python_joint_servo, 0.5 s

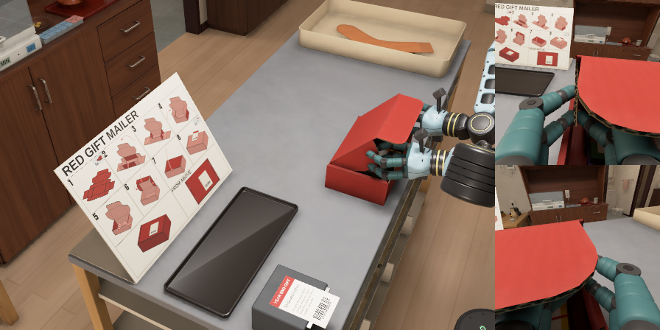R joints 107 25 -124 124 -163 96 36, 542 -107 966, 96 -17 -22, -19 -98 -5, 0, tips 19 -1 129, 19 11 130, -19 11 130, -19 -1 127. L joints 111 24 -128 126 -164 91 39, 540 93 965, 97 8 -22, 9 -99 5, 0, tips 19 5 129, 19 -7 130, -19 -8 131, -19 4 129. Torso joints 619. Base. Camera 333 1087 1764, 37 -67 -64, -88 -48 -1
right.servo_j([1.869, 0.444, -2.162, 2.169, -2.847, 1.675, 0.625])
right.gripper.move(0.000)
right.move_thumb(0.019, -0.001, 0.129)
right.move_index(0.019, 0.011, 0.130)
right.move_middle(-0.019, 0.011, 0.130)
right.move_ring(-0.019, -0.001, 0.127)
left.servo_j([1.936, 0.425, -2.232, 2.198, -2.870, 1.588, 0.673])
left.gripper.move(0.000)
left.move_thumb(0.019, 0.005, 0.129)
left.move_index(0.019, -0.007, 0.130)
left.move_middle(-0.019, -0.008, 0.131)
left.move_ring(-0.019, 0.004, 0.129)
torso.move(0.619)
base.move(0.000, 0.000, 0.000)

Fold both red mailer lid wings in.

right.servo_j([1.963, 0.276, -2.364, 2.098, -2.859, 1.679, 0.822])
right.move_thumb(0.019, 0.025, 0.110)
right.move_index(0.019, -0.031, 0.095)
right.move_middle(-0.019, -0.030, 0.096)
right.move_ring(-0.019, 0.033, 0.097)
left.servo_j([2.071, 0.209, -2.473, 2.128, -2.854, 1.574, 0.935])
left.move_thumb(0.019, -0.022, 0.110)
left.move_index(0.019, 0.035, 0.092)
left.move_middle(-0.019, 0.035, 0.092)
left.move_ring(-0.019, -0.032, 0.098)
torso.move(0.618)
